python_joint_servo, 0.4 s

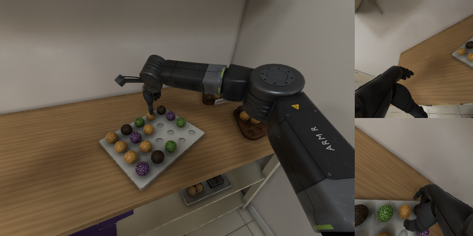R joints 110 15 -104 66 76 -62 56, 674 -49 80, 0 0 -100, 100 4 0, 40, tips 15 9 125, 15 84 125, 7 44 74, -10 40 66, -21 39 60. L joints 149 68 -92 136 100 -111 91, 318 284 242, 0 0 -100, -88 -48 0, 96, tips 15 12 123, 21 -106 124, 4 -106 125, -13 -107 122, -28 -104 102. Torso joints 215. Base. Head -15 33. Camera 140 -20 451, 74 -21 -63, -25 -97 3
right.servo_j([1.914, 0.257, -1.818, 1.160, 1.322, -1.080, 0.979])
right.gripper.move(0.040)
right.move_thumb(0.015, 0.009, 0.125)
right.move_index(0.015, 0.084, 0.125)
right.move_middle(0.007, 0.044, 0.074)
right.move_ring(-0.010, 0.040, 0.066)
right.move_little(-0.021, 0.039, 0.060)
left.servo_j([2.600, 1.185, -1.605, 2.382, 1.739, -1.936, 1.594])
left.gripper.move(0.096)
left.move_thumb(0.015, 0.012, 0.123)
left.move_index(0.021, -0.106, 0.124)
left.move_middle(0.004, -0.106, 0.125)
left.move_ring(-0.013, -0.107, 0.122)
left.move_little(-0.028, -0.104, 0.102)
torso.move(0.215)
base.move(0.000, 0.000, 0.000)
head.move(-0.255, 0.570)

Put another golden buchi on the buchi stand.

right.servo_j([1.910, 0.251, -1.814, 1.153, 1.322, -1.075, 0.977])
right.move_thumb(0.015, 0.008, 0.125)
right.move_middle(0.007, 0.043, 0.073)
head.move(-0.257, 0.570)
